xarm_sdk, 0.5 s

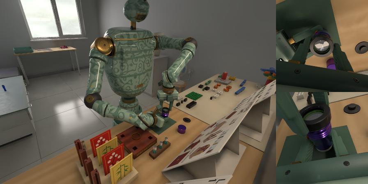R 434 -47 26, -4 93 -37, 100 4 -1, 37. L 433 -42 86, -1 0 -100, 53 85 -1, 48. Base. Camera 824 -609 533, -67 59 -45, 66 76 1
right.set_servo_cartesian([434.4, -47.4, 25.9, -179.0, -68.3, 91.3])
right.set_gripper_position(288)
left.set_servo_cartesian([432.7, -42.4, 86.1, -179.5, -0.4, 147.7])
left.set_gripper_position(371)
base.move(0.0, 0.0, 0.0)

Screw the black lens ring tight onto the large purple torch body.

right.set_servo_cartesian([434.2, -47.4, 26.4, -179.1, -68.5, 91.5])
right.set_gripper_position(211)
left.set_servo_cartesian([432.3, -41.9, 85.7, -179.5, -0.4, 147.7])
left.set_gripper_position(478)
